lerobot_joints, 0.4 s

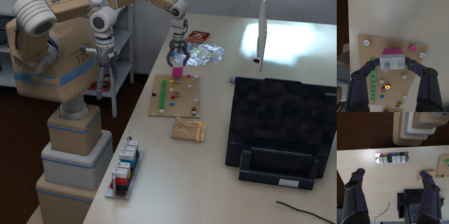R joints 153 36 -113 126 -74 48 86, 281 -245 385, 0 0 -100, 0 100 0, 126, tips 0 -74 146, 0 74 147. L joints 102 69 -124 80 -66 8 -54, 344 554 93, 0 0 -100, 92 40 0, 48, tips 0 32 146, 0 -33 146. Torso joints 504. Base. Camera 787 -1406 1094, -20 81 -55, 97 25 2
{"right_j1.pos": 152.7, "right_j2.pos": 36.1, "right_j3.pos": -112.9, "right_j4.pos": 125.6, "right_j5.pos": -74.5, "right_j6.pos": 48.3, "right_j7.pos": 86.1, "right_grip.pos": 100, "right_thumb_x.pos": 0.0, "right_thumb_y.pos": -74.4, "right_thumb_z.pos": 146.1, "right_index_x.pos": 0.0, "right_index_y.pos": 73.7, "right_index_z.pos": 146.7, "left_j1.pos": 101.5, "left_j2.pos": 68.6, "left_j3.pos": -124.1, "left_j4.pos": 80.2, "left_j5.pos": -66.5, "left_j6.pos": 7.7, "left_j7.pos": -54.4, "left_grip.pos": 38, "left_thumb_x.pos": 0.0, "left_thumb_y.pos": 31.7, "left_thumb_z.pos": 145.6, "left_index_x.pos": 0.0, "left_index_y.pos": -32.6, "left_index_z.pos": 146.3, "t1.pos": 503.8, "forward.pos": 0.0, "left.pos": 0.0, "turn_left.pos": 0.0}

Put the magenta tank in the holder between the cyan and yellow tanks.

{"right_j1.pos": 152.6, "right_j2.pos": 36.1, "right_j3.pos": -112.9, "right_j4.pos": 125.6, "right_j5.pos": -74.5, "right_j6.pos": 48.3, "right_j7.pos": 86.1, "right_grip.pos": 100, "right_thumb_x.pos": 0.0, "right_thumb_y.pos": -74.4, "right_thumb_z.pos": 146.1, "right_index_x.pos": 0.0, "right_index_y.pos": 73.6, "right_index_z.pos": 146.8, "left_j1.pos": 104.5, "left_j2.pos": 68.4, "left_j3.pos": -118.4, "left_j4.pos": 102.2, "left_j5.pos": -73.3, "left_j6.pos": 1.2, "left_j7.pos": -36.3, "left_grip.pos": 26, "left_thumb_x.pos": 0.0, "left_thumb_y.pos": 12.1, "left_thumb_z.pos": 140.0, "left_index_x.pos": 0.0, "left_index_y.pos": -2.5, "left_index_z.pos": 136.6, "t1.pos": 503.8, "forward.pos": -0.1, "left.pos": 0.2, "turn_left.pos": 0.0}
